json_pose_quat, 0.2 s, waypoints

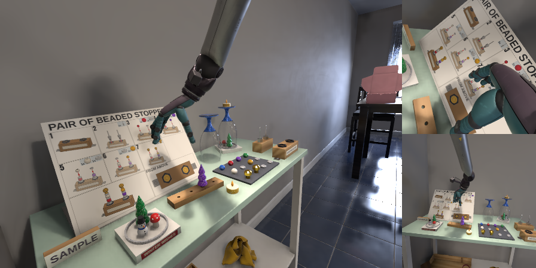R 650 -120 180, 1 4 -100, 84 55 3, 96, tips 15 -10 124, 21 103 125, 4 104 125, -12 104 122, -28 102 103. Camera 230 244 321, 63 -74 -23, -77 -63 -7
{"arm": {"position": [0.650, -0.120, 0.180], "rotation": [0.006, -0.476, -0.879, -0.019], "gripper": 0.096, "thumb": [0.015, -0.010, 0.124], "index": [0.021, 0.103, 0.125], "middle": [0.004, 0.104, 0.125], "ring": [-0.012, 0.104, 0.122], "little": [-0.028, 0.102, 0.103]}}

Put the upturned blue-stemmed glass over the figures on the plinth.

{"arm": {"position": [0.667, -0.176, 0.203], "rotation": [0.005, -0.566, -0.825, -0.013], "thumb": [0.015, -0.010, 0.123]}}
